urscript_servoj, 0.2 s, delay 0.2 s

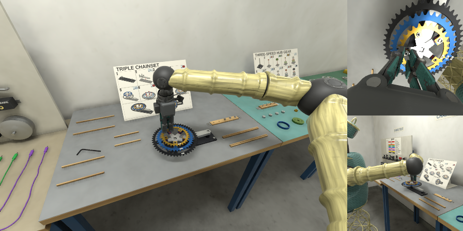R joints 102 24 88 106 -79 -91 -29, 654 64 940, 0 -1 -100, -93 -36 0, 14. Torso joints 520. Base. Camera 138 5 1384, 81 5 -59, 6 -100 0
servoj([1.7721, 0.4271, 1.5411, 1.8576, -1.3843, -1.5797, -0.5100])
rq_move(223)
set_torso([0.520])
set_base([0.000, 0.000, 0.0000])

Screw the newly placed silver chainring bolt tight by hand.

servoj([1.7350, 0.4439, 1.5863, 1.8804, -1.4077, -1.6100, -1.3307])
